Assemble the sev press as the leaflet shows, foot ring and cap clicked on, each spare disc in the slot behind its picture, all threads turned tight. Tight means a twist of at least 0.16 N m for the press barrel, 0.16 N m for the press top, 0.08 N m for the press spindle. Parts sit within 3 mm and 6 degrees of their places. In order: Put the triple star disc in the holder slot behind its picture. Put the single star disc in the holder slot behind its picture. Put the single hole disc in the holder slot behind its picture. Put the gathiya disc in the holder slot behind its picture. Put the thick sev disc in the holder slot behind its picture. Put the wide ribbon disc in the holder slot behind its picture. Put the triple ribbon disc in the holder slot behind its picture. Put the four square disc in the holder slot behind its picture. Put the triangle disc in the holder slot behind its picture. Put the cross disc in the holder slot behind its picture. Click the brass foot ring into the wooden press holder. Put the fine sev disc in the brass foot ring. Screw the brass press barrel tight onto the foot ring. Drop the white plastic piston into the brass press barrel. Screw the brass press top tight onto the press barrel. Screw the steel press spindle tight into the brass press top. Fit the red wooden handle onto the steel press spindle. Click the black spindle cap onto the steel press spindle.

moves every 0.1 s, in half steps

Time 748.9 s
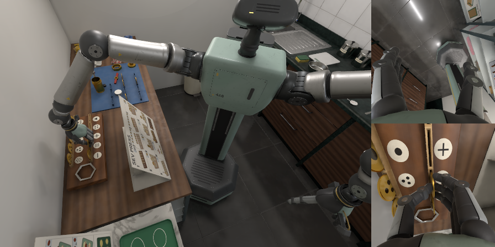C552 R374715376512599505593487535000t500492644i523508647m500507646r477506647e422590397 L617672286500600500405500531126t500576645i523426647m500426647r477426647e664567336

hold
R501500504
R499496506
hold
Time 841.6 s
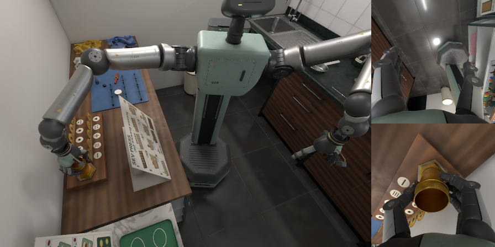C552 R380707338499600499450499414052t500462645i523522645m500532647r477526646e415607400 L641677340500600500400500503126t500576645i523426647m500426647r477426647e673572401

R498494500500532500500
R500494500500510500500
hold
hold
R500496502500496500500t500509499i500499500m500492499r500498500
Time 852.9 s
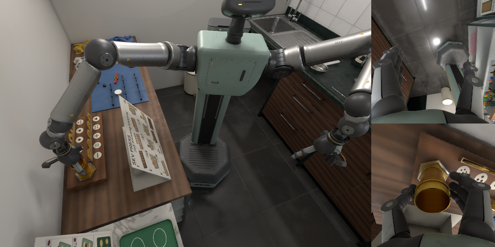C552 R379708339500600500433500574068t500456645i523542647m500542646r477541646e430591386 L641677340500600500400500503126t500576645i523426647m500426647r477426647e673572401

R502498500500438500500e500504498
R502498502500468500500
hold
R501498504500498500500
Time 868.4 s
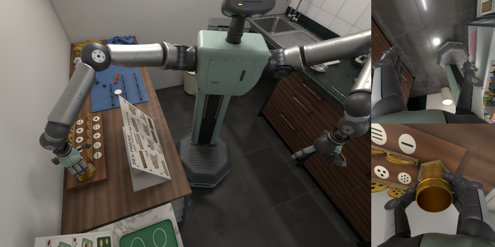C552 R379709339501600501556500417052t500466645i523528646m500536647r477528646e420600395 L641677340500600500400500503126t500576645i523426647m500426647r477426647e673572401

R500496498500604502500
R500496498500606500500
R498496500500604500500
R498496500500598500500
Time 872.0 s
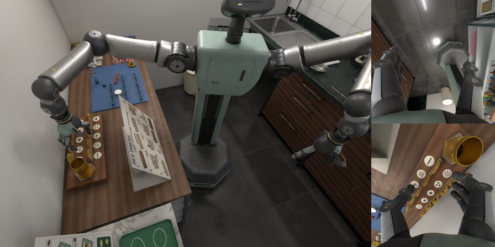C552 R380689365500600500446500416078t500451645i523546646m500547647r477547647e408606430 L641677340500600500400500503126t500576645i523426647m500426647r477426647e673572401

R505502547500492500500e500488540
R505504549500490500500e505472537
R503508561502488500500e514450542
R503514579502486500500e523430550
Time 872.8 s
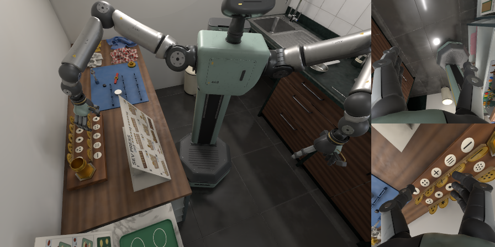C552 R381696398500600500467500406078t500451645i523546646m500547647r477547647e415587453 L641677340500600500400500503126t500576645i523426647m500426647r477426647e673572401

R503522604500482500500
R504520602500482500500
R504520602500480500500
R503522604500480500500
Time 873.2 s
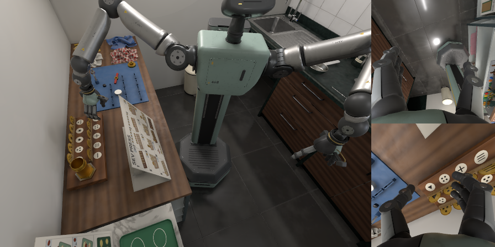C552 R382701421500600500481500402078t500451645i523546646m500547647r477547647e421581464 L641677340500600500400500503126t500576645i523426647m500426647r477426647e673572400

R504522602500480500500
R504520600500480500500
R504520600500482500500
R504522602500482500500
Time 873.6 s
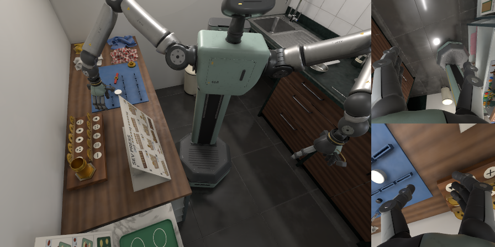C552 R382706443500600500496500400078t500451645i523546646m500547647r477547647e426578472 L641677340500600500400500503126t500576645i523426647m500426647r477426647e673572400

R504522600500482500500
R504522602500480500500
R504520602500480500500
R504520602500482500500
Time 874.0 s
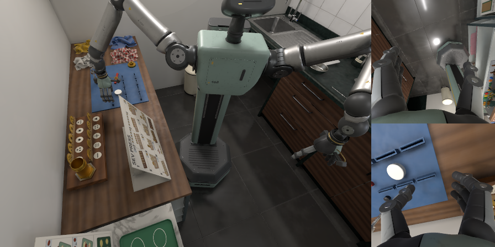C552 R383711465501600500511500401078t500451645i523546646m500547647r477547647e430578477 L641677340500600500400500503126t500576645i523426647m500426647r477426647e673572400

R504522602500482500500
R503520593500482500500
R503518581502486502500
R504518569
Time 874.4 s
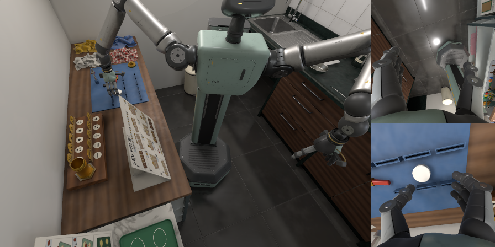C552 R384715483500600500522500402078t500451645i523546646m500547647r477547647e431581481 L641677340500600500400500503126t500576645i523426647m500426647r477426647e673572400

R502520555500498500500
R501522536
R501518518
R501508508
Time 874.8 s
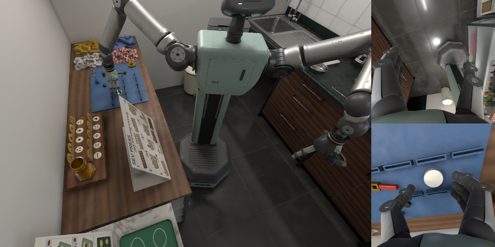C552 R384720491501600500523500403078t500451645i523546646m500547647r477547647e430585484 L641677340500600500400500503126t500576645i523426647m500426647r477426647e673572400

hold
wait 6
R502500500
hold
hold
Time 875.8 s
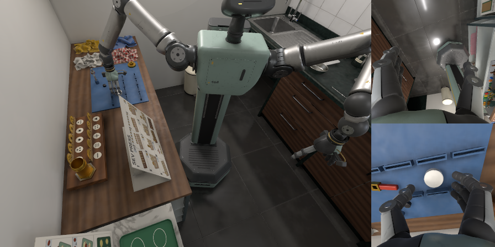C552 R384720491500600500523500403078t500451645i523546646m500547647r477547647e430585484 L641677340500600500400500503126t500576645i523426647m500426647r477426647e673572400

R502500500
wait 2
R504516501t500501500i500498500m500499500r500499500
R506530499t500505500i500495500m500495500r500495500
R504532499t500508500i500492500m500492500r500492500
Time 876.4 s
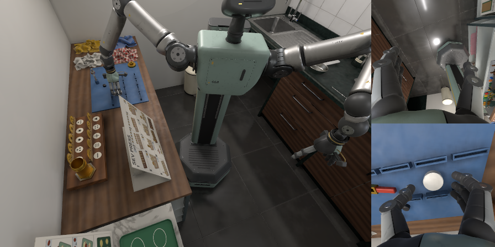C552 R385724491500600500523500403076t500452645i523544646m500546647r477545647e428587484 L642677340500600500400500503126t500576645i523426647m500426647r477426647e673572400

R504526501t500511500i500490500m500489500r500489500
R502518500t500511500i500489500m500489500r500489500
R502512500t500511500i500488500m500488500r500488500
Rt500511500i500488500m500488500r500488500
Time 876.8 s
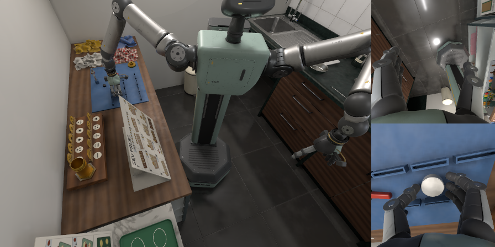C552 R385728491501600500523500403054t500463645i523534647m500535647r477534647e427591484 L641677340500600500400500503126t500576645i523426647m500426647r477426647e673572400

Rt500512500i500495500m500490500r500494500
Rt500499500i500495500m500500499r500495500
Rt500502499i500499500m500497499r500499500
R500500500t500506498i500498499m500494498r500498499
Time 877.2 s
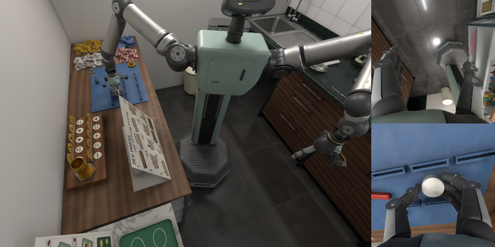C552 R385728491500600500523500403045t500467645i523525647m500530647r477525647e427591484 L641677340500600500400500503126t500576645i523426647m500426647r477426647e673572400

Rt500511497i500496499m500493499r500496499
Rt500511498m500492499r500496499
R502494500i500497499m500491498r500496499
R502474498t500510498i500498500m500489498r500496499
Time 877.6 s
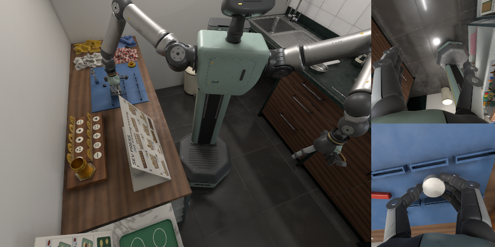C552 R385728490500600500523500403043t500470645i523521645m500531647r477524646e427591484 L641677340500600500400500503126t500576645i523426647m500426647r477426647e673572400

R501454492t500510498i500498500
R500442470r500495499
R500440441500498500500
R500452413500488500500
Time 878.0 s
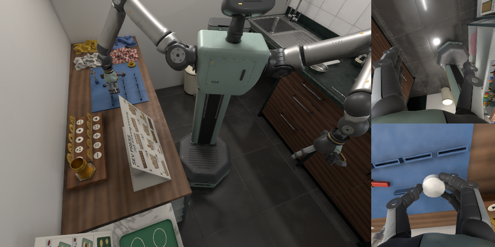C552 R385716481500600500525500403042t500470645i523520645m500530647r477523646e430582481 L642677340500600500400500503126t500576645i523426647m500426647r477426647e673572400

R499464393500478500500
R496470384500464500500t500508498i500501500r500497499
R497472382500452500500t500507498m500490498
R498474383500448500500
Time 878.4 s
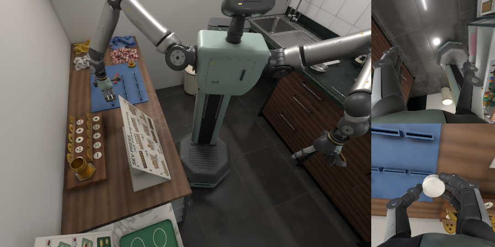C552 R384709455500600501552501415043t500470645i523520646m500530647r477523646e428575471 L641677340500600500400500503126t500576645i523426647m500426647r477426647e673572400

R498472383498448500500i500501500
R498472383498448498500
R496472384500448500500
R496472382500446500500
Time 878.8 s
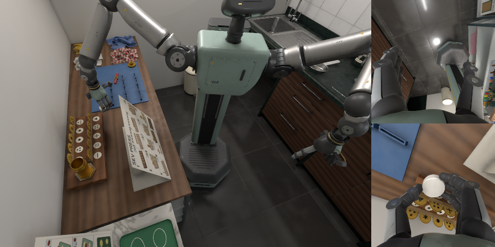C552 R383703429500600501581501442043t500470645i523521646m500530647r477523646e425573459 L641677340500600500400500503126t500576645i523426647m500426647r477426647e673572400

R498472385498448500500
R498470383498448500500
R498470385500450500500
R498472385500448500500
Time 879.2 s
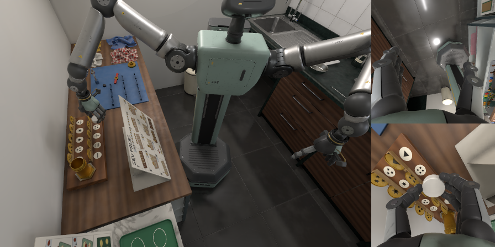C552 R382698406500600501596500473043t500470645i523521646m500530647r477523646e422573446 L641677340500600500400500503126t500576645i523426647m500426647r477426647e673572400

R498472383498448500500
R498472385498450500500
R496472384498448500500
R498476385500448500500
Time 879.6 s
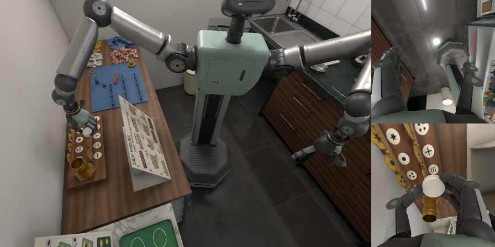C552 R381692376501600501598499518043t500470645i523521646m500530647r477523646e420575430 L641677340500600500400500503126t500576645i523426647m500426647r477426647e673572401

R498478383498448502500
R498484385498450502500t500508498i500499500
R500490389498454500500t500509498
R500498401498464500500m500489498
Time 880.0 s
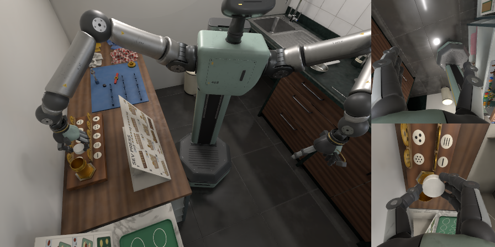C552 R380689351500600501585499552043t500470645i523520646m500530647r477523646e424578408 L641677340500600500400500503126t500576645i523426647m500426647r477426647e673572401

R500504417498476500500
R499510439t500510498i500499500r500496499
R499512464
R500506484498500502500
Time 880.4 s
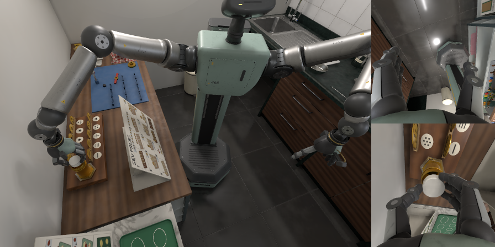C552 R380692338500600500581500558042t500470645i523520646m500530647r477523646e426585396 L641677340500600500400500503126t500576645i523426647m500426647r477426647e673572401

R503500496
hold
hold
R500498502500500500500
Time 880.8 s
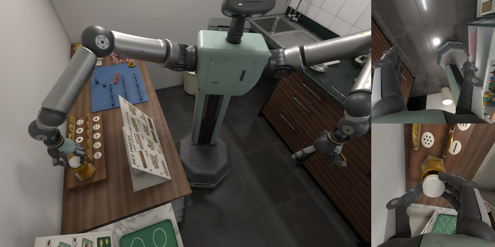C552 R380692338500600500581500559042t500470645i523520646m500530647r477523646e426585395 L641677340500600500400500503126t500576645i523426647m500426647r477426647e673572401

hold
hold
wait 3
R501496504
R501494504
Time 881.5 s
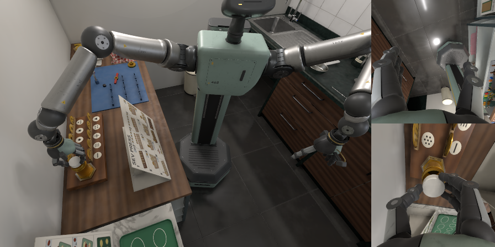C552 R380692338500600500581500559042t500470645i523520646m500530647r477523646e426585395 L641677340500600500400500503126t500576645i523426647m500426647r477426647e673572401

hold
hold
hold
R503500507495500507500
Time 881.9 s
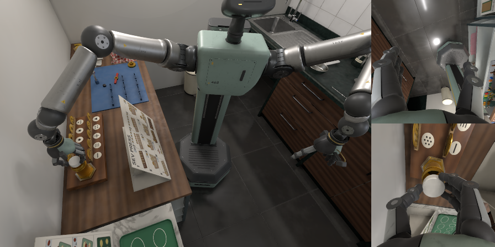C552 R379692338499600500581501559042t500470645i523520646m500530647r477523646e426585395 L641677340500600500400500503126t500576645i523426647m500426647r477426647e673572401

R503504508492500513500
R503504508492500511500
R501502504
R502506500500500500500
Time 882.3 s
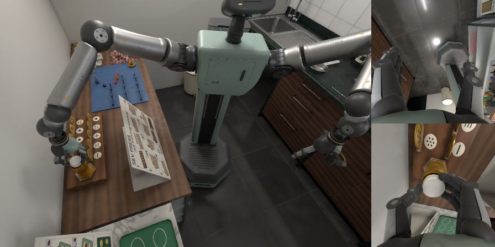C552 R380693340493600495581508558042t500470645i523520646m500530647r477523646e425582400 L641677340500600500400500503126t500576645i523426647m500426647r477426647e673572401

R502508500
R502508502
R502506502
R502502502
